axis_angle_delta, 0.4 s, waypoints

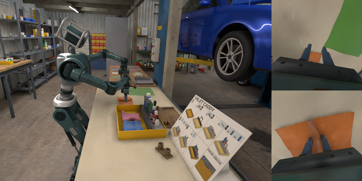R 472 -18 14, 1 0 -100, 0 -100 0, 29. L 471 202 142, -1 0 -100, 100 0 -1, 36. Base. Camera 306 -1448 588, 17 93 -31, 99 -16 4

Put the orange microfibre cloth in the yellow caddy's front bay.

right position: 0.0 -0.1 -0.4; rotation: -0.39 0.83 0.41 0.3; gripper: 2.3
left position: 0.0 0.0 0.0
base: 0.0 0.0 0.0
